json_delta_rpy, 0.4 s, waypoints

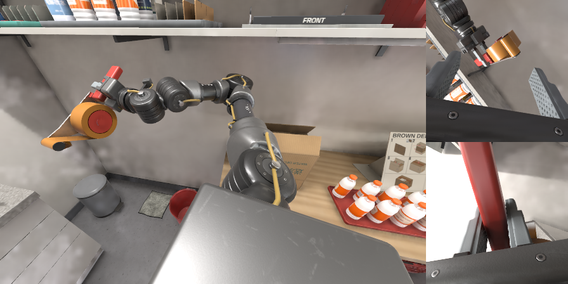R 597 -393 503, 99 -11 8, 1 -54 -84, 22. L 578 -35 464, -23 -95 -22, 76 -3 -65, 84. Base. Head -68 38. Camera 84 -81 660, 29 -73 -61, -93 -37 0

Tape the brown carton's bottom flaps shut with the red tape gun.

{"right": {"position": {"x": -1.6, "y": -0.9, "z": 0.7}, "rotation": {"roll": 0.4, "pitch": -0.1, "yaw": 0.0}, "grip": 0.00}, "left": {"position": {"x": -1.6, "y": -0.9, "z": 0.8}, "rotation": {"roll": 0.0, "pitch": -0.1, "yaw": 0.0}}, "base": {"forward": -0.1, "left": 0.0, "turn_left": -9.9}}
